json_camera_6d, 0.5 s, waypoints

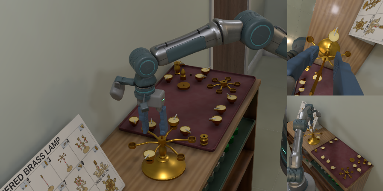R 13 111 1594, 6 86 51, -94 -13 32, 47. Base. Camera 1961, -6 -86 -51
{"arm": {"position": [0.013, 0.111, 1.594], "rotation": [-0.342, 0.501, -0.795, -0.938, -0.130, 0.321], "gripper": 0.047}, "base": [0.000, 0.000, 0.000]}

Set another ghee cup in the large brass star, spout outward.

{"arm": {"position": [0.074, 0.019, 1.764], "rotation": [0.101, 0.549, -0.830, -0.994, 0.099, -0.056], "gripper": 0.047}, "base": [0.000, 0.000, 0.000]}
